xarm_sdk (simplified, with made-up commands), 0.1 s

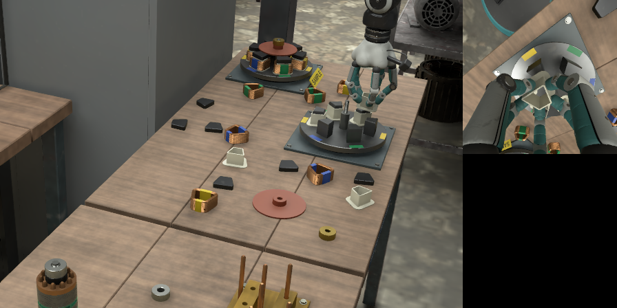R 399 -63 987, -1 0 -100, 100 1 -1, 32, tips 0 -24 147, 25 -8 146, 14 19 146, -14 19 146, -24 -8 146. Base. Camera 219 1644 1707, 26 -84 -47, -94 -32 6
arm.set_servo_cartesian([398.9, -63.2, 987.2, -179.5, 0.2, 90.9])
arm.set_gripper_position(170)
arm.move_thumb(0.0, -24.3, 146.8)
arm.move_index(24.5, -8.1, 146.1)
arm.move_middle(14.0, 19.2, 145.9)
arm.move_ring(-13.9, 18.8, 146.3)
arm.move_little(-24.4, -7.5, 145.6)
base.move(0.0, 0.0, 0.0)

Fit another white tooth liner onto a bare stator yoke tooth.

arm.set_servo_cartesian([385.3, -57.0, 967.6, -179.0, 0.0, 89.4])
arm.set_gripper_position(91)
arm.move_thumb(0.0, -17.2, 143.6)
arm.move_index(18.4, -7.6, 143.9)
arm.move_middle(9.0, 13.3, 142.4)
arm.move_ring(-8.4, 12.0, 142.6)
arm.move_little(-19.3, -7.2, 143.5)
